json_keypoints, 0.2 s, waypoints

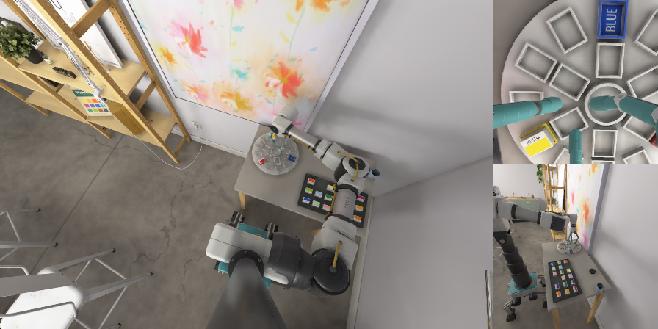R 616 6 55, 0 0 -100, -82 57 0, 36, tips 0 -24 199, 21 12 199, -21 12 199. Base. Camera 38 14 1128, 34 11 -93, 31 -95 0
{"arm": {"points": [615.3, 5.6, 174.5, 638.5, -10.3, 54.6, 592.8, 21.5, 54.4], "thumb": [0.0, -24.2, 199.0], "index": [20.8, 12.2, 199.2], "middle": [-21.2, 12.1, 199.3]}, "base": [0.0, 0.0, 0.000]}

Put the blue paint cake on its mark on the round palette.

{"arm": {"points": [568.7, -34.5, 174.4, 590.9, -50.4, 54.3, 545.1, -18.6, 54.5], "index": [20.9, 12.3, 199.1], "middle": [-20.7, 11.7, 199.2]}, "base": [-0.1, 0.1, 0.000]}
